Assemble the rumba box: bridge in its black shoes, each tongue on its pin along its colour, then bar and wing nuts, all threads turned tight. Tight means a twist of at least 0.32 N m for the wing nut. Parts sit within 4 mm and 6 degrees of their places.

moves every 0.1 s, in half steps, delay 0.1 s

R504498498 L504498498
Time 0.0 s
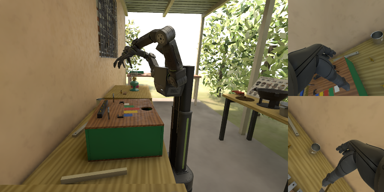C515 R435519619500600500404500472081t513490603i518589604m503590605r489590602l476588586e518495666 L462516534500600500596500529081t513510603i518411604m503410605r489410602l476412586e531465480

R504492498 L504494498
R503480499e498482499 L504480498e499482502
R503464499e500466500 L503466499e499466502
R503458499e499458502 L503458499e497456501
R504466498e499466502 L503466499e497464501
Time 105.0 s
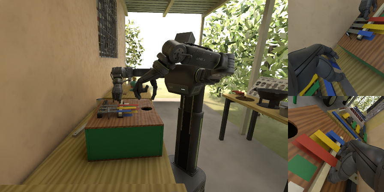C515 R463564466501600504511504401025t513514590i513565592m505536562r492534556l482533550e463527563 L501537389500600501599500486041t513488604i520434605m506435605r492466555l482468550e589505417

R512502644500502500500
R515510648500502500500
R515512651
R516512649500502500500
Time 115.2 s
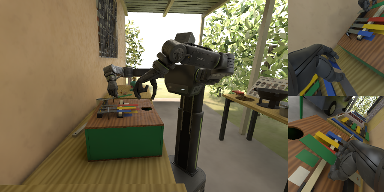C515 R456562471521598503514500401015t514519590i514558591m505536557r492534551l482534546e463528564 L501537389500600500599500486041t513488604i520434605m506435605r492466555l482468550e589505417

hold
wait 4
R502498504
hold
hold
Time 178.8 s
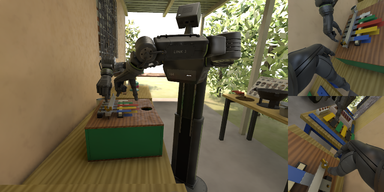C515 R452548424500600500496500400020t512517605i513562606m505536562r492533555l482533550e452519522 L480537390500600500582500443061t513511603i513413604m505463562r492466555l482468550e569489387

B499501449
B499500439
B499500432
B498501427
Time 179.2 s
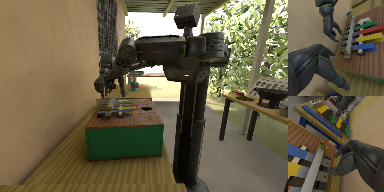C515 R443548442500600500483500402020t512517605i513562606m505536562r492533555l482533550e456519538 L466537404500600501574500432061t513511603i513413604m505463562r492466555l482468550e556489389

B498501424
B498501424
B499501426
B499501431
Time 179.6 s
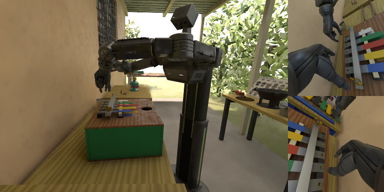C515 R434548473500600500461500408020t512517605i513562606m505536562r492533555l482533550e468519564 L448537432500600500557500418061t513511603i513413604m505463562r492466555l482468550e532489396

B499500438
B499500448
B499500459
B499500472
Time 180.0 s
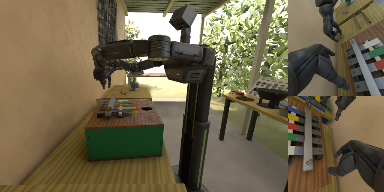C515 R432549503500600500443500417020t512517605i513562606m505536562r492533555l482533550e484519586 L437537460500600500539500408061t513511603i513413604m505463562r492466555l482468550e511489409

B499500486
hold
hold
hold
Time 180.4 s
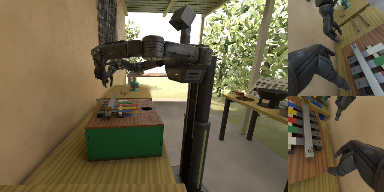C515 R433548509500600500440500420020t512517605i513562606m505536562r492533555l482533550e486519588 L436536465500600500535500406061t513511603i513413604m505463562r492466555l482468550e509489410

hold
hold
hold
hold
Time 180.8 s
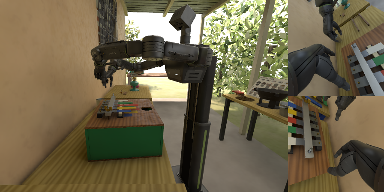C515 R432548509500600500440500420020t512517605i513562606m505536562r492533555l482533550e486519588 L436537465500600500536500407061t513511603i513413604m505463562r492466555l482468550e509489410

hold
R510500503500496500500t500499500 L508498486500498500500
R516504512500492500500 L514498473500496500500
R530510527500484500500 L524498444500492500500
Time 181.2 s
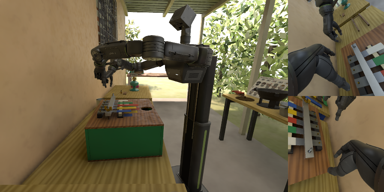C515 R433549509500600500441500419020t512517605i513562606m505536562r492533555l482533550e486519589 L436537464500600500536500407061t513511603i513413604m505463562r492466555l482468550e509489410

R544516540500476500500 L533498417500490500500
R557526552500466500500 L542498390500486500500e555496423
R563534558500458500500 L547498374500484500500e564494419
R564542561500454500500 L552498366500482500500
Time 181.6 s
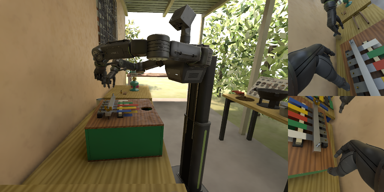C515 R439552516500600500453500412020t512516605i513562606m505536562r492533555l482533550e493518598 L441536451500600500542500409061t513511603i513413604m505463562r492466555l482468550e518488397

R560546559500452500500 L551500363500480500500
R555550553500452500500 L552500361500480500500
R549554547501450498500 L552498361500480500500e576502438
R545556543501450498500 L552498361500482500500
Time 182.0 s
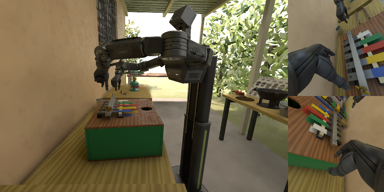C515 R448558524499600500475500403020t512516605i513562606m505536562r492533555l482533550e499517604 L448536431499600500550501414061t513511603i513413604m505463562r492466555l482468550e528489387

R541558541501450498500 L551498363498482499500
R539558537500450500500 L551500363499480497500
R537560536500450500500 L550500365499480497500
R537560536500450500500 L548498372500482500500e556506473
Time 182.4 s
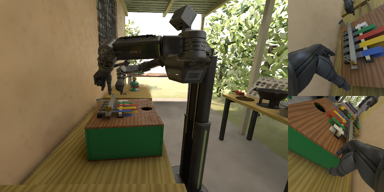C515 R454568531500600500503500400020t512516605i513562606m505536562r492533555l482533550e503518606 L456536409499600500559501419061t513511603i513413604m505463562r492466555l482468550e541490378

R535560535500450500500 L542498386500484500500e544504480
R535560535500450500500 L534500411498488499500e533502487
R535560535500450500500 L524500440498492499500e516502493
R535560535500450500500 L515500467
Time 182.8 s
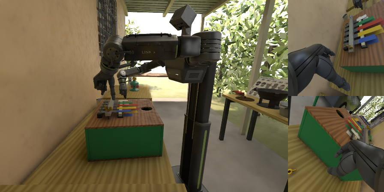C515 R461579537500600500534500406020t512516605i513562606m505536562r492533555l482533550e504521606 L463536388500600501567501426061t513511603i513413604m505463562r492466555l482468550e551491374

R535560535500452500500
R535558535500452500500e494514490
R536558533502450501500e490506489
R535558535502450501500e484500488
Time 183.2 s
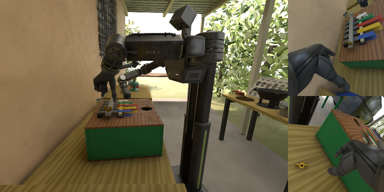C515 R465588542500600499556499417020t512516605i513562606m505536562r492533555l482533550e504524605 L464537385500600500568500427061t513511603i513413604m505463562r492466555l482468550e552491374

R535560535502450501500e480498486
R535564535500452500500e480500483
R532566533500454500500e479502481
R528570528500462500500e481512477
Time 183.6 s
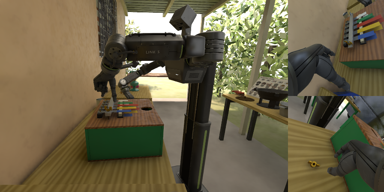C515 R471599548500600500579500438020t512516605i513562606m505536562r492533555l482533550e501523603 L464537385500600500568500427061t513511603i513413604m505463562r492466555l482468550e552491374

R521570519502472501500
R513562513502484501500
R508550507
R505530503
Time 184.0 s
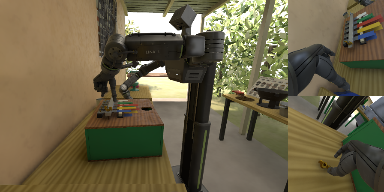C515 R474610551500600500587500451020t512516605i513562606m505536562r492533555l482533550e499527599 L464537385500600500568500427061t513511603i513413604m505463562r492466555l482468550e552491374

R503516502500498500500
hold
R502500501
hold
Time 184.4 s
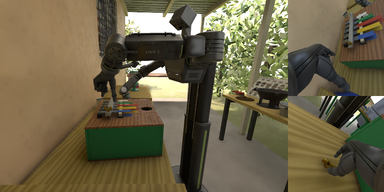C515 R475613551500600500588500452020t512516605i513562606m505536562r492533555l482533550e499528598 L464537385500600500568500427061t513511603i513413604m505463562r492466555l482468550e552491374

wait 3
L501498503
hold
hold
R501500503
hold
hold
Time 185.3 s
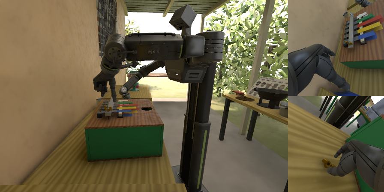C515 R474613551500600500588500452020t512516605i513562606m505536562r492533555l482533550e499528598 L464537385500600500568500427061t513511603i513413604m505463562r492466555l482468550e551491374

hold
R502510501
R502522501
R502532504
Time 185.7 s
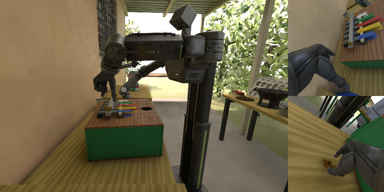C515 R474614551500600500588500452020t512516605i513562606m505536562r492533555l482533550e499528598 L464537385500600500568500427061t513511603i513413604m505463562r492466555l482468550e551491374

R502534504
R502526504
hold
hold
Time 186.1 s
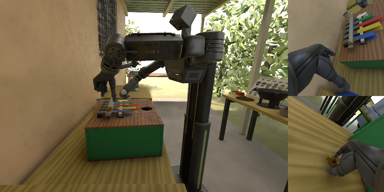C515 R474619552500600500588500452020t512516605i513562606m505536562r492533555l482533550e499531596 L464537385500600500568500427061t513511603i513413604m505463562r492466555l482468550e551491374

Rt500504500i500496500
Rt500507500i500494500
Ri500494500
Rt500506500i500494500
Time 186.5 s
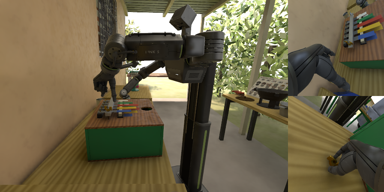C515 R475620552500600500588500452012t512522605i513557606m505536562r492533555l482533550e499531596 L464537385500600500568500427061t513511603i513413604m505463562r492466555l482468550e551491374

Rt500505500i500494500
Rt500506500i500494500
Rt500503499i500496499
Rt501508497i501491497m500500499l500500499
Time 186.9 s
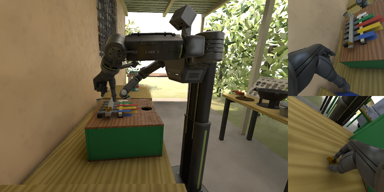C515 R475620552500600500588500452008t512525605i513554606m505536562r492533555l482533550e499531596 L464537385500600500568500427061t513511603i513413604m505463562r492466555l482468550e551491374

Rt501514495i502486495m500500497r500500498l500500498
Rt502516495i503485495
Rt501513496i502488496m500500497r500500497l500500498
Rt501508498i501493498m500500497l501500498
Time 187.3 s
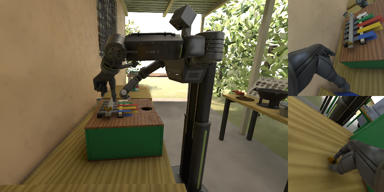C515 R474620552500600500588500452006t513526604i514552606m505536559r492533553l482533548e499531596 L464537385500600500568500427061t513511603i513413604m505463562r492466555l482468550e551491374

R502498501t500506498i500494498r500500498
R502490501m500500497r500500498l500500498
R502480501
R502466501m500501498r499501499
